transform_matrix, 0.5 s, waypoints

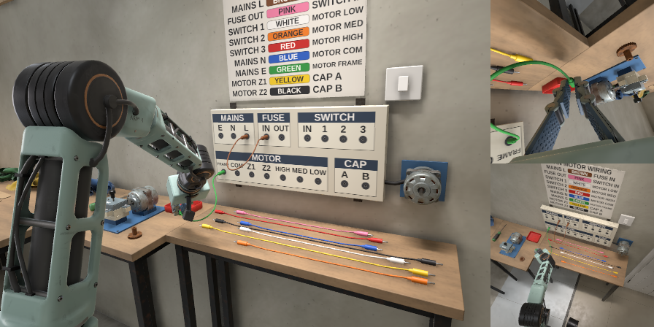R 557 272 76, 42 64 -64, -84 55 0, 11. Base. Camera -86 -352 412, 83 50 -23, 50 -86 -6
matrix: -0.351 -0.838 0.418 0.557 -0.535 0.546 0.645 0.272 -0.769 0.003 -0.640 0.076; gripper: 0.011
base: 0.000 0.000 0.000

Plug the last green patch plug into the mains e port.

matrix: -0.585 -0.416 0.697 0.610 -0.267 0.909 0.319 0.249 -0.766 0.000 -0.643 0.195; gripper: 0.000
